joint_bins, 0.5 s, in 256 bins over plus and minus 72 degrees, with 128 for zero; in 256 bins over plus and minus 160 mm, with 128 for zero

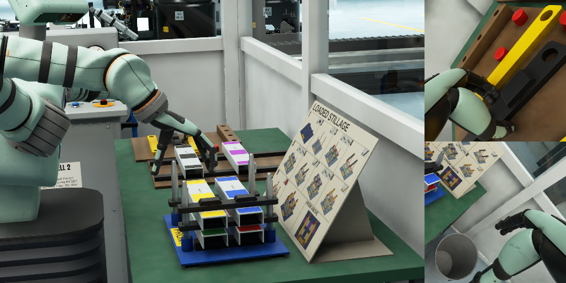R joints 63 146 -59 129 134 -47 17, 334 -444 280, -1 0 -100, 100 0 -1, 81, tips 13 -10 103, 18 89 104, 3 90 105. L joints 32 79 -34 36 136 -55 -42, 450 727 22, 0 9 -100, -100 0 0, 36, tips 12 -14 104, 18 -63 105, 4 -64 105. Torso joints 226. Base. Camera 197 -1641 648, 15 95 -26, 99 -17 -3

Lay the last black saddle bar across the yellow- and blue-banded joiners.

128 128 128 128 128 128 128 255 128 128 128 128 128 128 128 128 128 129 127 128 126 128 127 127 79 128 127 128 128 135 128 128 133 128 128 128 128 128
